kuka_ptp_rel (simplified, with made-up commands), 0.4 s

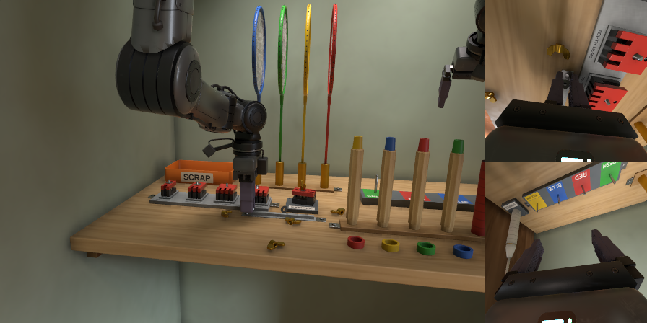R joints -2 17 1 123 -70 -79 87, 460 -256 268, 57 -8 -82, 16 99 2, 94. L joints -6 6 -2 89 -41 -79 -46, 366 220 24, 0 -2 -100, 100 1 0, 16. Torso joints 532. Base. Camera -450 80 318, 96 18 -22, 19 -98 1

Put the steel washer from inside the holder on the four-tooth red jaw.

R: PTP_REL {A1 0.14, A2 0.03, A3 -0.12, A4 -0.09, A5 0.08, A6 -0.01, A7 0.01}
L: PTP_REL {A1 3.89, A2 3.89, A3 -7.27, A4 3.45, A5 2.77, A6 -10.60, A7 4.66}
L: GRIP(12.1)
